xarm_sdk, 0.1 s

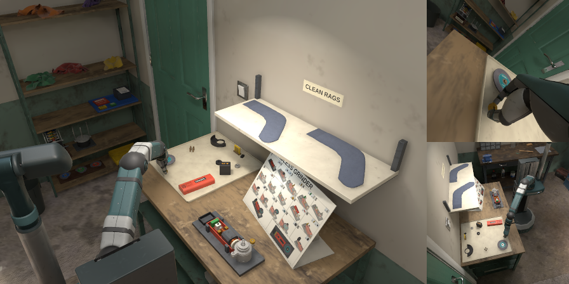R 639 -465 26, -7 -12 -99, 88 -48 0, 6, tips 15 32 124, 15 62 126, 6 44 69. Base. Camera -747 152 1139, 70 -47 -54, -57 -82 -2
arm.set_servo_cartesian([638.5, -465.3, 26.2, -179.7, 8.2, 61.4])
arm.set_gripper_position(54)
arm.move_thumb(14.9, 31.8, 124.5)
arm.move_index(15.3, 61.8, 125.6)
arm.move_middle(6.3, 44.2, 68.8)
base.move(0.0, 0.0, 0.0)

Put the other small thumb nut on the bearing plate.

arm.set_servo_cartesian([621.2, -471.3, 52.1, -179.7, 8.2, 59.9])
arm.set_gripper_position(0)
arm.move_thumb(15.2, 39.0, 122.8)
arm.move_index(16.2, 53.6, 123.5)
arm.move_middle(6.3, 44.3, 66.4)
base.move(0.1, 0.0, 0.0)
